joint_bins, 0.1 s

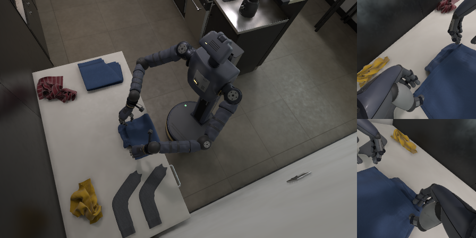R joints 51 37 -54 97 41 -72 51, 610 -151 867, -3 18 -98, 100 0 -3, 27, tips 15 28 123, 21 69 125, 4 70 125, -13 70 122, -28 72 109. L joints 64 18 -59 62 67 -61 1, 677 54 867, -13 -12 -98, -81 58 4, 27, tips 15 -27 124, 21 -69 125, 4 -70 125, -12 -70 122, -27 -72 109. Torso joints 667. Base. Camera 852 426 2252, -35 -25 -90, -75 65 11

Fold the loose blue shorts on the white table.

127 130 124 136 125 126 124 63 129 133 127 128 126 128 128 127 128 128 127 128 128 127 128 125 134 124 143 124 130 128 40 129 120 126 128 131 127 128 129 127 128 129 128 128 129 128 128 128 128 128
